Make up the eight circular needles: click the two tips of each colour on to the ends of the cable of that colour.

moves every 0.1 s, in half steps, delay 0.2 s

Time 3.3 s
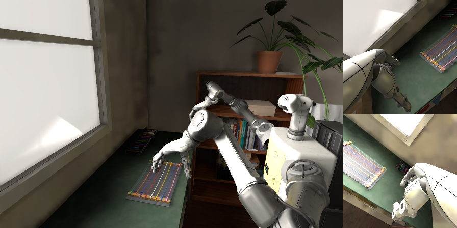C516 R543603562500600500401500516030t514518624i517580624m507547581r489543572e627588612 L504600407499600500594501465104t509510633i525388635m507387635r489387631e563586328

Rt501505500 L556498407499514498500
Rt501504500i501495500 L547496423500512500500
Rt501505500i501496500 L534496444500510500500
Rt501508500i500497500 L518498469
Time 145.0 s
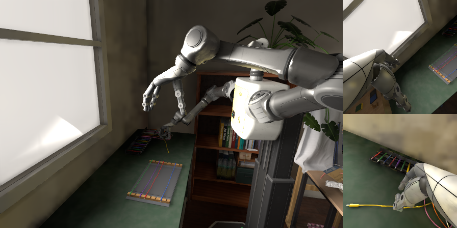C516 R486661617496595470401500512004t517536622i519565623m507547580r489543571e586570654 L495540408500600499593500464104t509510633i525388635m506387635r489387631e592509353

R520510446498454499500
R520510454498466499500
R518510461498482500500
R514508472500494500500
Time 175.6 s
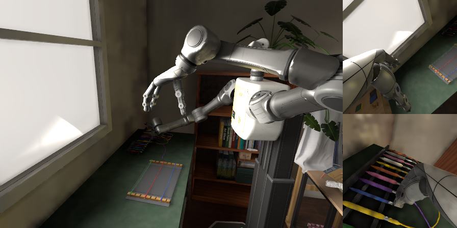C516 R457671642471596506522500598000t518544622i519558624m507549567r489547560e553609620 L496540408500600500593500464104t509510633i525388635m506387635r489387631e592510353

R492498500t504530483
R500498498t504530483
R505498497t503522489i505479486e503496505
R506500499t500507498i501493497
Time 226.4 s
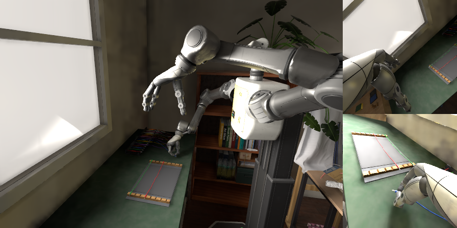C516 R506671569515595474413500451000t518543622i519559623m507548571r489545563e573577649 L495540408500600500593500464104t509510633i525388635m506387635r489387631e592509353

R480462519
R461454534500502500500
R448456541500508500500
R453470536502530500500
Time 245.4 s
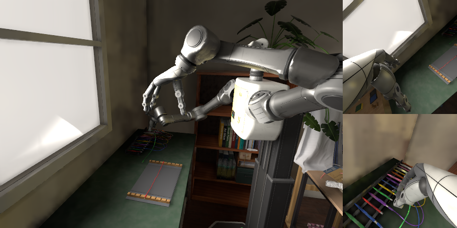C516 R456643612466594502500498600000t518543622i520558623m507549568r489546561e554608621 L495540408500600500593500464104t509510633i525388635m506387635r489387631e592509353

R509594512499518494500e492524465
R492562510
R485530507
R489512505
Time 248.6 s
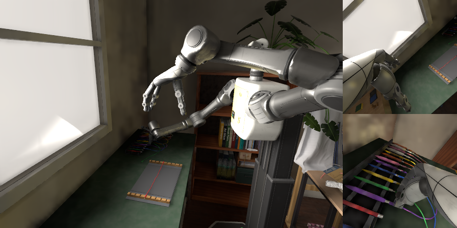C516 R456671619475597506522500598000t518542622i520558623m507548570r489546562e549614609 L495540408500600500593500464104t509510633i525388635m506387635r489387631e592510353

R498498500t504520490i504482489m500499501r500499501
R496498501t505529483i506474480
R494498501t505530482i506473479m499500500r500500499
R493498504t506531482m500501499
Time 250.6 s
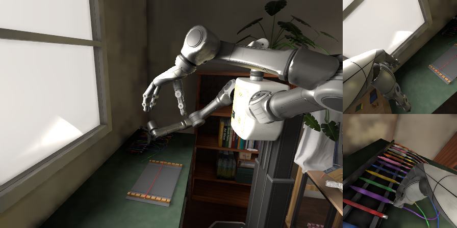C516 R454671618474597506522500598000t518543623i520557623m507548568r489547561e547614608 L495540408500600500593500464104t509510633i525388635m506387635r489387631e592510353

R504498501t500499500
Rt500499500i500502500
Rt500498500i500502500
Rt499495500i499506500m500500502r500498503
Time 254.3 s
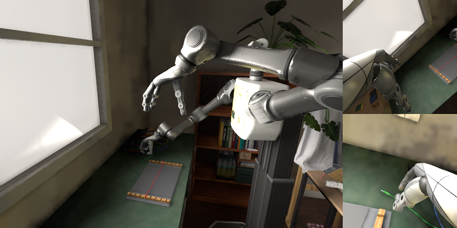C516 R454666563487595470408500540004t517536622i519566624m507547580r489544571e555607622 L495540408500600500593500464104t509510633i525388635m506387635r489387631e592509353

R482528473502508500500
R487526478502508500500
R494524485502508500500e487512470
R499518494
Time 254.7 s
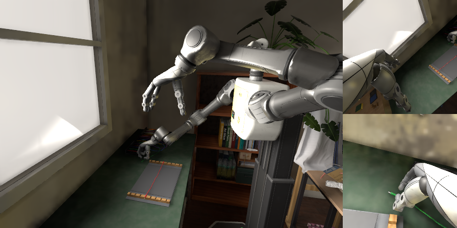C516 R450673557487595472411501545004t517536622i519566624m507547580r489544571e551612613 L495540408500600500593500464104t509510633i525388635m506387635r489387631e592509353

R501512498
R502506501
R502502501
Rt500501500i500499500
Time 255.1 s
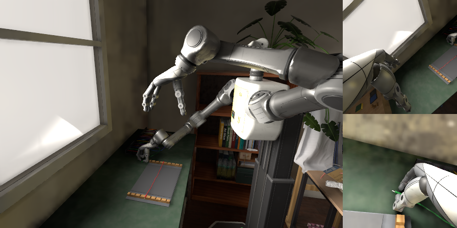C516 R449676555486595474412500548004t517536622i519565623m507547580r489544571e550614609 L495540408500600500593500464104t509510633i525388635m506387635r489387631e592509353

Rt500504501i500496501
hold
Rt500504500i500496500
Rt501505500i501495500
Rt501505500
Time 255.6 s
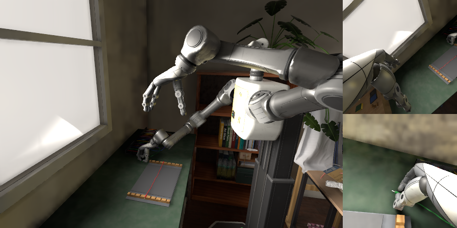C516 R449676555486595474412500548000t518539623i519562624m507547580r489544571e550614609 L495540408500600500593500464104t509510633i525388635m506387635r489387631e592509353

Rt501505500i501496500
Rt500502499i500499499
Rt500504498i500496498m500500498r500500498
Rt500504498m500500497r500500497
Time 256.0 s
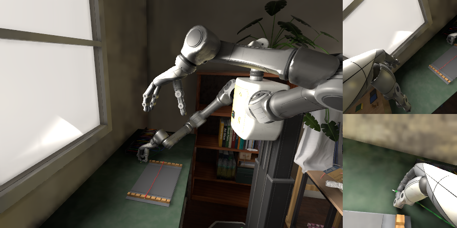C516 R449676555486595474412500548000t518543623i520559624m507547580r489544571e550614609 L495540408500600500593500464104t509510633i525388635m506387635r489387631e592509353

R502500501t500505498i500495498m500500496r500500497
R502494501m500500497r500500497
R502484501
R500474502i501496498m500500498r500501498
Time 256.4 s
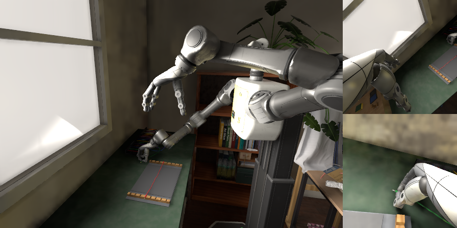C516 R449676555486595474412500548000t518543622i519558623m507547577r489544568e550615609 L495540408500600500593500464104t509510633i525388635m506387635r489387631e592509353

R502470501m500500497r500501497
R502480501t500504499m500500497
Ri500497499m500500497r500501497
hold
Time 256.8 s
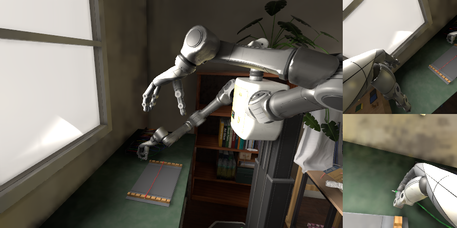C516 R449671555486595474412500548000t518543622i520558623m507547573r489545565e549613611 L495540408500600500593500464104t509510633i525388635m506387635r489387631e592509353

R502498500t500504498
hold
hold
R512482509500506500500
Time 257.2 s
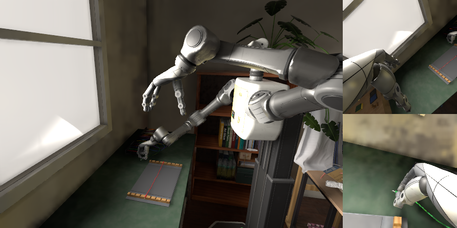C516 R449671555486595473412500548000t518543622i519558624m507547571r489546563e549613611 L495540408500600500593500464104t509510633i525388635m506387635r489387631e592509353

R525468519500516500500
R535462529502532500500t500505498i501496498m500501499e517504510
R545462537502546500500t500506498i501495498m500501498r500500499
R554468545502554500500t500507497i501494497m500501498
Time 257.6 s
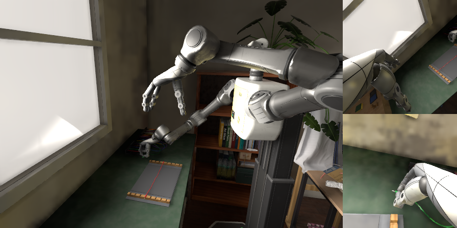C516 R452667558484595475416500555000t518543622i519558623m507547571r489546563e551613612 L495540408500600500593500464104t509510633i525388635m506387635r489387631e592509353

R560478554501560498500t500508497i501493497m500500498r500501498
R559490558501562498500t501509496i502492496e525526484
R553506562501562498500t501510496i502491495m500500499e520524479
R537522563503560495500t501510496e512526471
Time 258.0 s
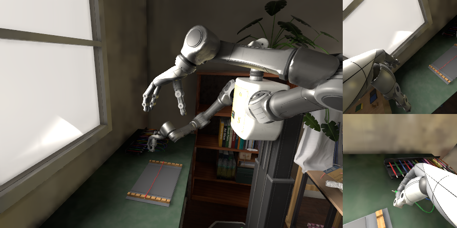C516 R464661568475596484446500584000t518543622i519558624m507548569r489546561e557618612 L495540408500600500593500464104t509510633i525388635m506387635r489387631e592509353

R515536558503558495500t501510496e497524460
R482544547501560498500t501511496e468518440
R455544537501560498500t501511495e439508424
R446530525501550498500t501511495e430496426
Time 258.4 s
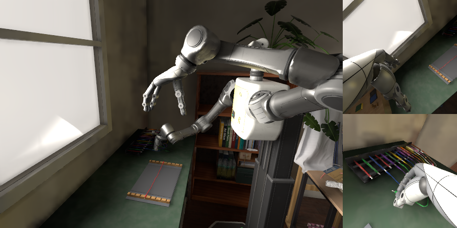C516 R468667582473596497493501600000t518543623i520558623m507548568r489547560e559624603 L495540408500600500593500464104t509510633i525388635m506387635r489387631e592509353

R446512516501538498500t501510495e431484440
R458500514502522500500
R471496509
R485496506
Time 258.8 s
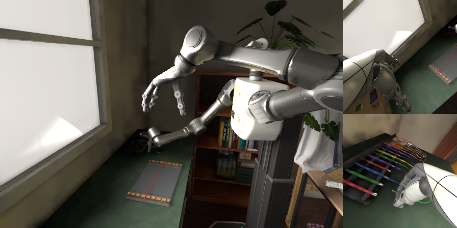C516 R457672586475597505521500598000t518543623i520558623m507548568r489547560e548623592 L495540408500600500593500464104t509510633i525388635m506387635r489387631e592509353

Rt501508497i501494497
Rt500505498i500496499
Rm500500501r500500501
Ri500496498r500499501
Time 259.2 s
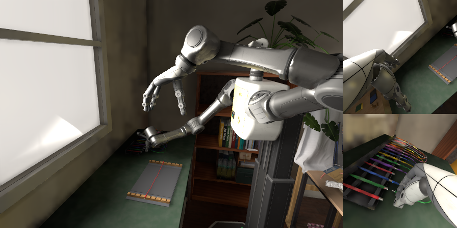C516 R454671587475597506522500598000t518543623i520558623m507548568r489547560e544621590 L495540408500600500593500464104t509510633i525388635m506387635r489387631e592509353

Rm500500502
hold
R497498503
R491498504
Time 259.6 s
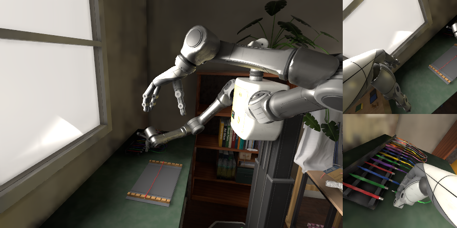C516 R454671587475597506522499598000t518543623i519558624m507548569r489546561e544621590 L495540408500600500593500464104t509510633i525388635m506387635r489387631e592509353

R493498504
R497498503
hold
hold
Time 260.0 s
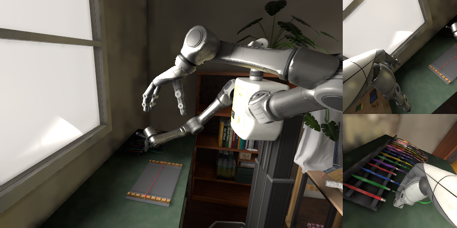C516 R452671588475597506522500598000t518543623i519558624m507548570r489546562e542620589 L495540408500600500593500464104t509510633i525388635m506387635r489387631e592509353

hold
R500498502
R498496500
R498496500
R499498502
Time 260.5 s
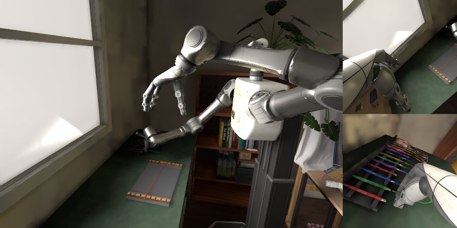C516 R452671588475596506522500598000t518543623i519558624m507548570r489546562e542620589 L495540408500600500593500464104t509510633i525388635m506387635r489387631e592509353

R497500503
R495498503
hold
hold
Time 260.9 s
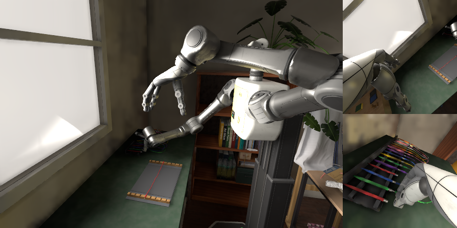C516 R451671588475597506522499598000t518543623i519558624m507548570r489546562e541619589 L495540408500600500593500464104t509510633i525388635m506387635r489387631e592509353

hold
R499498502t501509496i502493496m500500501r500500501
Rt501514494i502488494
R497498503t502517492i503485491m500500499r500501500
R495500503t502520490i504482489r500501499
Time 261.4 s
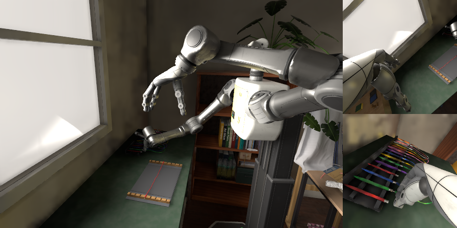C516 R451671588475597506522499598000t518543623i520558624m507548570r489546562e541619589 L495540408500600500593500464104t509510633i525388635m506387635r489387631e592509353

R492498502t503523488i505480487m500500498
R490498502t503526486i505477485r500500499
R489498505498500500500t504528484i506475482r500500499
R487498505t504531481i507473479
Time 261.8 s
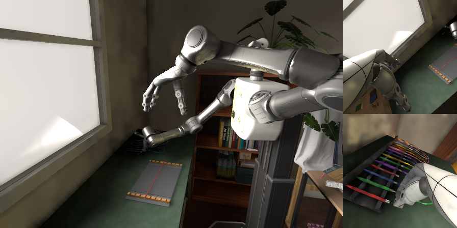C516 R450671588475597506522499598000t518543623i519558624m507548569r489547561e540619588 L495540408500600500593500464104t509510633i525388635m506387635r489387631e592509353

R486500503t504531481m500500499
R486498503t504531481
Rt504531482
Rt504530482
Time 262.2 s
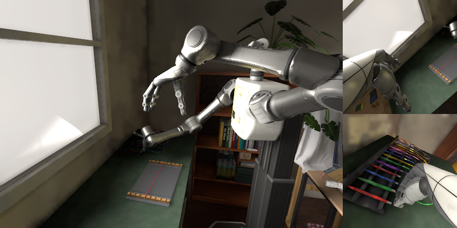C516 R449671588475597506522500598000t518543623i519558624m507548568r489547561e539618587 L495540408500600500593500464104t509510633i525388635m506387635r489387631e592510353

Rt504530481
Rt504530481
Rt504530481
Rt504530481
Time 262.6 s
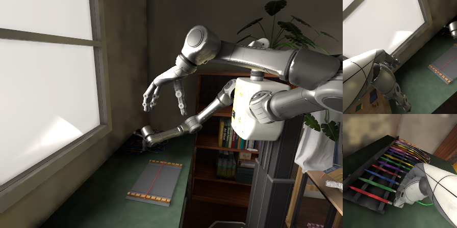C516 R448671588475597506522500598000t518543623i519558623m507548568r489547560e538618587 L495540408500600500593500464104t509510633i525388635m506387635r489387631e592510353

R498498500t504530481
R506498501t504528484i506475482
R510500500t501513494i502488493
Rt500499500i500500501
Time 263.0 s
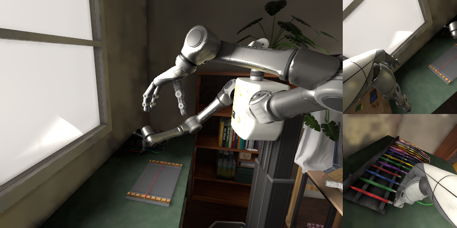C516 R448671588475597506522500598000t518543623i519558623m507548568r489547560e538618587 L495540408500600500593500464104t509510633i525388635m506387635r489387631e592510353

Ri500501500
Rt500499500
Rt500499500i500502500
Rt500498500i500502500
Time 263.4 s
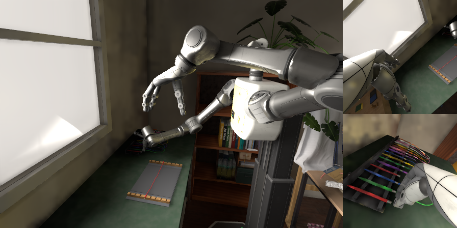C516 R449671588475597506522500598000t518542623i519558624m507548568r489547560e540619588 L495540408500600500593500464104t509510633i525388635m506387635r489387631e592509354

Rt499494500i499506500m500499503r500499502
Rm500499506r500499505
Rt499496499m499499509r500499506
Rr500499506
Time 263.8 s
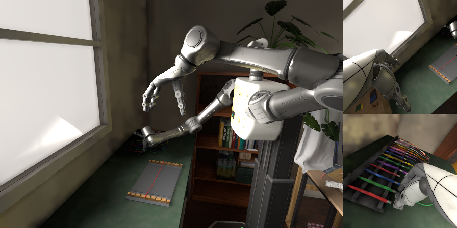C516 R449671588475597506522500598000t518538623i519563624m507547569r489546562e540619588 L495540408500600500593500464104t509510633i525388635m506387635r489387631e592509353

Rm500500502r500499505
Rm500500502r500498504
R502492501m500500502
R502482501
